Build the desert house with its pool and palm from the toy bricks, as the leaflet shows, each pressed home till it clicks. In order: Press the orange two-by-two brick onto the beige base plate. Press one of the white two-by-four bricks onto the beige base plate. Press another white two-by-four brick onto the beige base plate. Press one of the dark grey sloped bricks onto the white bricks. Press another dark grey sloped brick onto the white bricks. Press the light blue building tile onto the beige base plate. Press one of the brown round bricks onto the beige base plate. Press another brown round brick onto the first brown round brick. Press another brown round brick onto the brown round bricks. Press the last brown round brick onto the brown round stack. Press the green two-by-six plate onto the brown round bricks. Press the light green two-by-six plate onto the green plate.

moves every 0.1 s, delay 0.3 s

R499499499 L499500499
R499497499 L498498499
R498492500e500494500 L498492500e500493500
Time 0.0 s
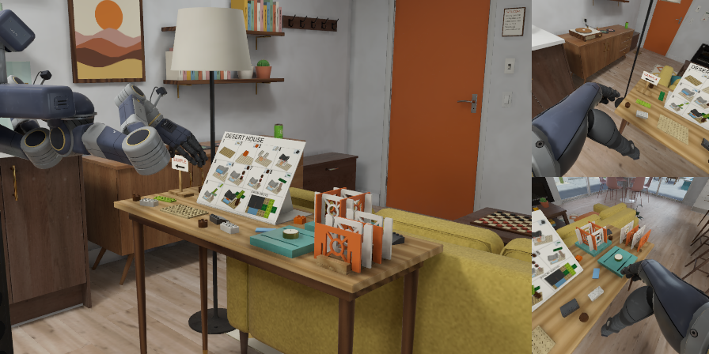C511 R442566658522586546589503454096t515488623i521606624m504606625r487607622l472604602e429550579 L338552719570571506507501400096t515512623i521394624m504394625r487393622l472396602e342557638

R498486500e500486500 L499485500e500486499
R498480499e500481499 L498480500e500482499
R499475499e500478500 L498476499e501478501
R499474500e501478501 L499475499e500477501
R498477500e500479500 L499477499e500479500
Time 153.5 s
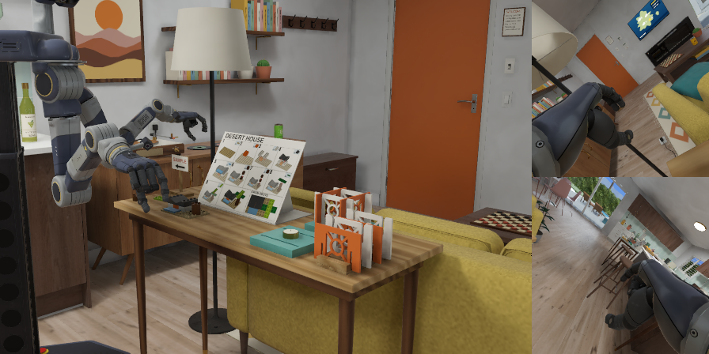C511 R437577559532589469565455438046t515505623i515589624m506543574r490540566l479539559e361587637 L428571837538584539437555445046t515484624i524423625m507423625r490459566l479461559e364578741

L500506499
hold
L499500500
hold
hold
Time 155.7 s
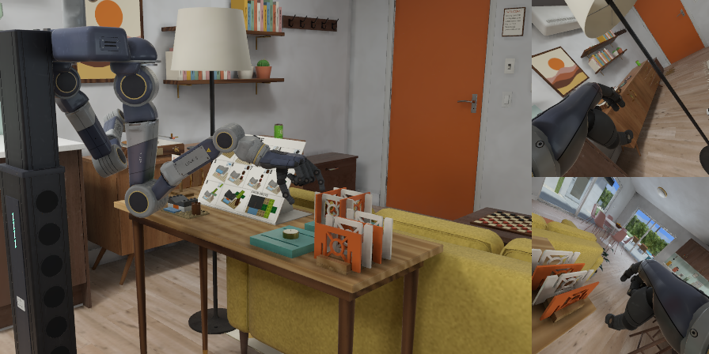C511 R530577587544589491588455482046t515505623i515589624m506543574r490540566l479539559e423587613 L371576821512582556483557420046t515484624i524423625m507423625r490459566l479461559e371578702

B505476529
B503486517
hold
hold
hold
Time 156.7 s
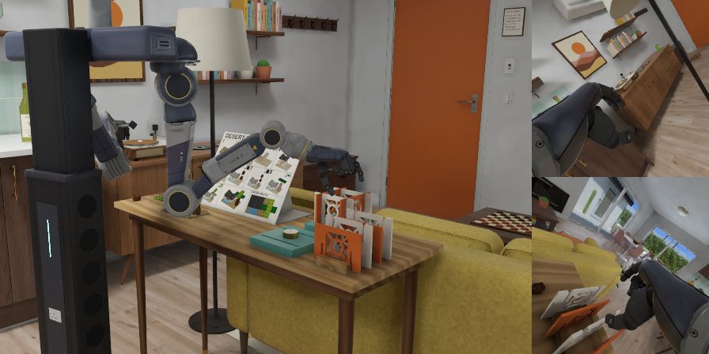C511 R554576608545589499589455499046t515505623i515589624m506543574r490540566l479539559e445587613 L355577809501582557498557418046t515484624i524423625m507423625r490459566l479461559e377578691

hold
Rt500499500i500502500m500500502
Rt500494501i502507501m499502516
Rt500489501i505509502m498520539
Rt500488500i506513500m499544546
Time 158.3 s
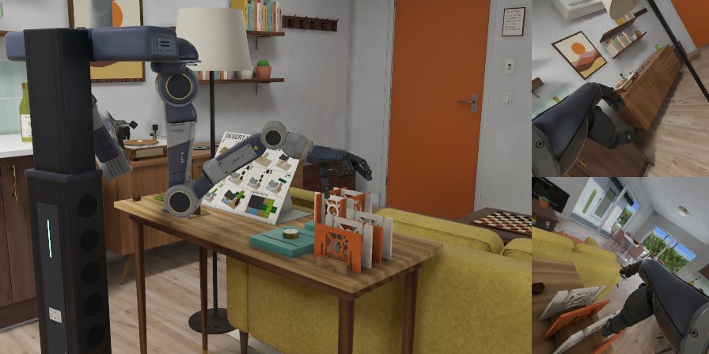C511 R555577608545589499589455499096t515488623i524604625m506607625r490540566l479539559e445587613 L356577809501582557498557418046t515484624i524423625m507423625r490459566l479461559e378578691

R520501536495484501500t500508499i500491499m500488500
R521504538495483500500t500511500i500488500m500488500
R521509538496482500500t500506500i500488500m500488500
R520515535496482501500t500504500i500495500m500495500
R517522530495483503500t500503500i500496500m500495500
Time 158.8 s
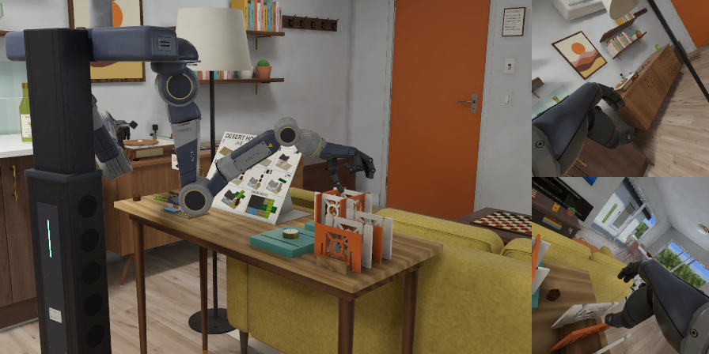C511 R563577622543590501588458521069t515506625i523590625m506590625r490540566l479539559e455586616 L356577809501582557498557418046t515484624i524423625m507423625r490459566l479461559e378578691

R514528525495483505500
R511531519494484507500t500503500
R509532514494485508500t500504500i500498500m500497500
R507531510495486510500t500502500i501500500m500499500
R505530506495487512500
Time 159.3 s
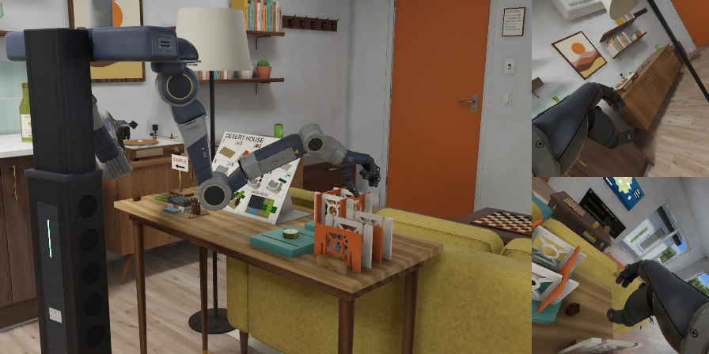C511 R573587641536593506578466553049t515514625i523578625m506578626r490540566l479539559e467583618 L356577809501582557498557418046t515484624i524423625m507423625r490459566l479461559e377578691

R503528503495488513500i500501500m500501500
R502527502496489513500
R502523501497491512500
R501518501498492510500
R500514500499496506500
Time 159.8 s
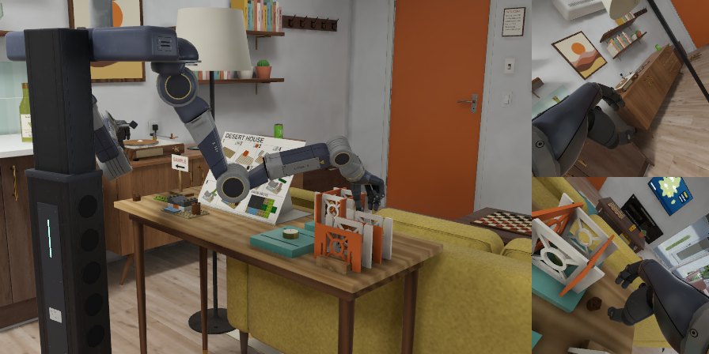C511 R576603646518598504567485573045t515517625i524577625m506577625r490540566l479539559e480577619 L356577809501582557498557418046t515484624i524423625m507423625r490459566l479461559e377578691

R499511500499499502500
R499506499
hold
hold
hold
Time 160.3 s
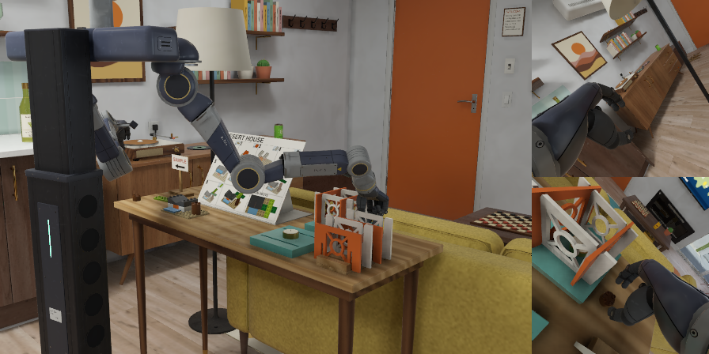C511 R576615647500600500557500582046t515517625i524577625m506577626r490540566l479539559e488571619 L356576809501582557498557418046t515484624i524423625m507423625r490459566l479461559e377578691

hold
hold
R498498500
hold
R499499500
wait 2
R499506499
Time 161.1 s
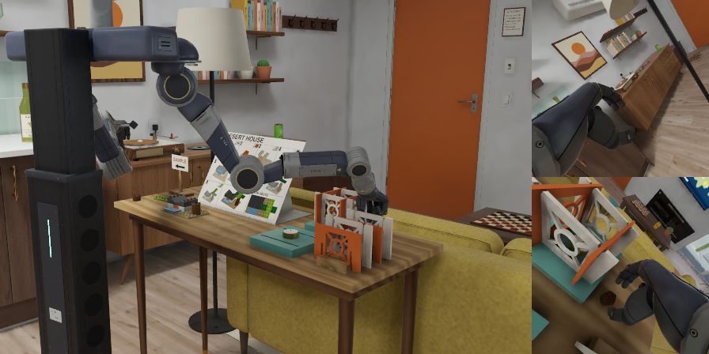C511 R576616647500600500558500582046t515517625i524577625m506577626r490540566l479539559e488572619 L356577809501582557498557418046t515484624i524423625m507423625r490459566l479461559e377578691

R499514500
R499517500501501500500
R499516499t500503500i500496500m500497500
R499511499t500505499i500498500m500497499
R499506500t500503500i500497500m500497500
R499502500t500506499i500498499m500497499
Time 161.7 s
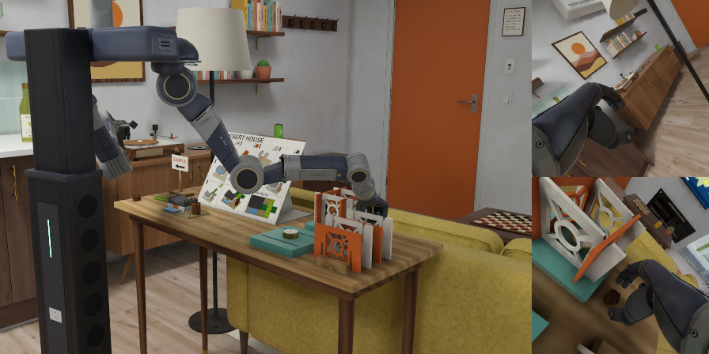C511 R576621647500600500558500582046t515517625i524577625m506577626r490540566l479539559e488572619 L356577809501582557498557418046t515484624i524423625m507423625r490459566l479461559e377578691

Rt500499500i500499500m501500500
hold
Rt500503501i500497501m500496501
Rt500504500i500496500
Ri500495500m500495500
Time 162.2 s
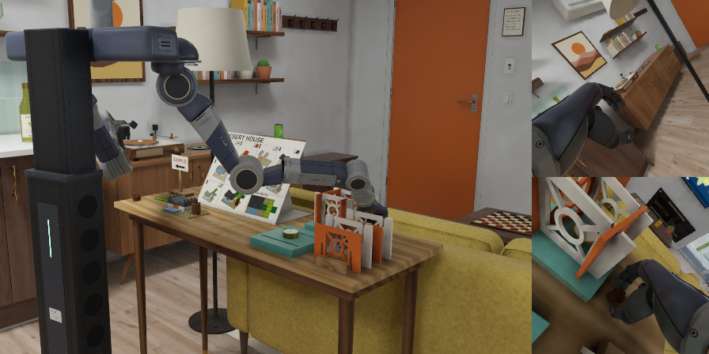C511 R576624647500600501558500581037t515522624i524574625m506573625r490540566l479539559e487572619 L356577809501582557498557418046t515484624i524423625m507423625r490459566l479461559e377578691

Rt500505500i500494500m500494500
Ri500495500m500494500
Rt500499500i500497500m500497500
Rt500508498i499496499m500497498r500500499
Rt501518495i499493498m500493497r500500497l500500498
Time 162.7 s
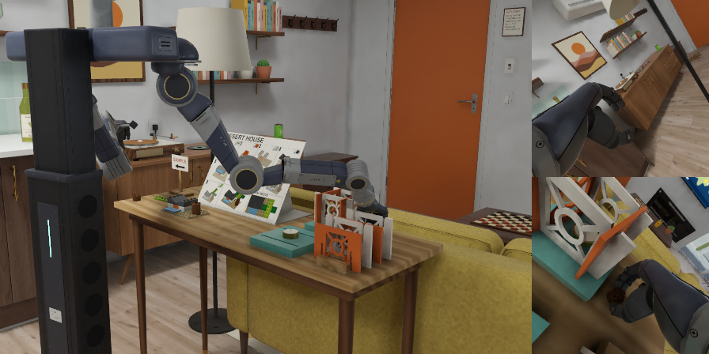C511 R576624647500600501558500581028t515525625i524568626m506567626r490540566l479539559e487572619 L356577809501582557498557418046t515484624i524423625m507423625r490459566l479461559e377578691

Rt502525493i499490497m499491496l501500497
Rt502523493m499490496r500500497
R499495499t502523493i498488497m499488496r500500497l501501497
R499489499
R499483500i498487496r500500497l500500498
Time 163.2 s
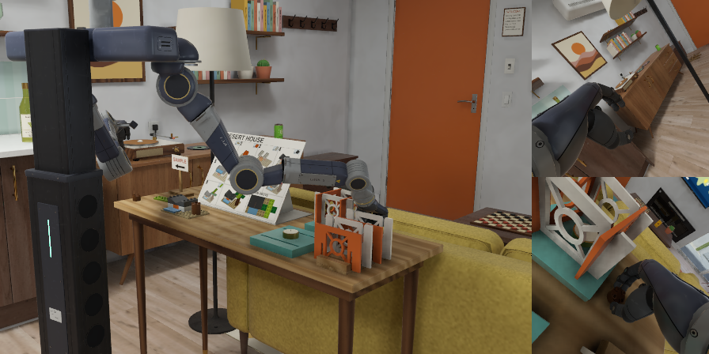C511 R576624647500600501558500581024t515527624i524566626m506566625r490540563l479539557e487572619 L356577809501582557498557418046t515484624i524423625m507423625r490459566l479461559e377578691

R499479500r500501497l500500498
R499482500
R499490500
Rr500501498l500501498
hold
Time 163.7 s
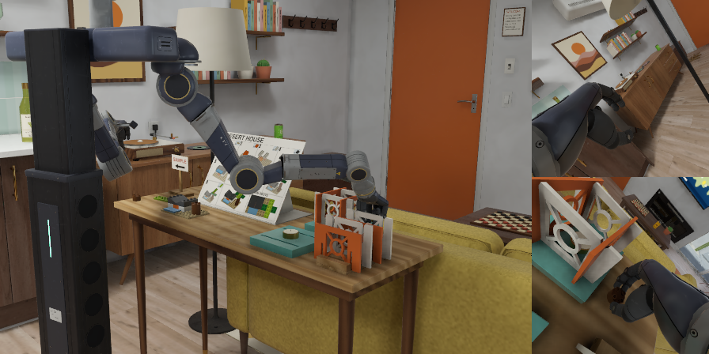C511 R576617647500600501558499581024t515527624i524566626m505565625r490540559l479539554e487572619 L356577809501582557498557418046t515484624i524423625m507423625r490459566l479461559e377578691

R499500499
Rr499501499l500501499
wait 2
R499500499
hold
R499499499
hold
